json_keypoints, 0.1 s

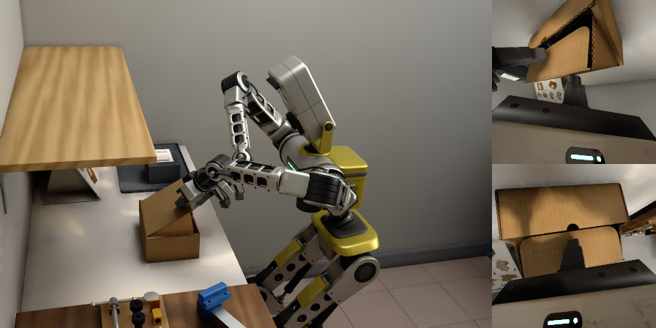R 458 62 915, 80 19 -57, -24 97 0, 0. L 508 119 963, 41 -51 -76, 78 62 0, 0. Base. Camera 784 1537 1779, -28 -86 -43, -96 28 7
{"right": {"points": [362.2, 38.9, 983.7, 460.1, 52.1, 914.9, 455.4, 71.5, 914.8]}, "left": {"points": [458.4, 180.0, 1053.7, 515.4, 125.1, 962.9, 499.8, 112.6, 962.9]}, "base": [0.0, 0.0, 0.000]}

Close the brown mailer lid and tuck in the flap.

{"right": {"points": [353.0, 39.3, 985.1, 451.2, 52.4, 916.7, 446.5, 71.8, 916.6]}, "left": {"points": [450.3, 180.4, 1039.1, 506.4, 125.7, 947.6, 490.7, 113.2, 947.6]}, "base": [-0.1, 0.0, 0.000]}
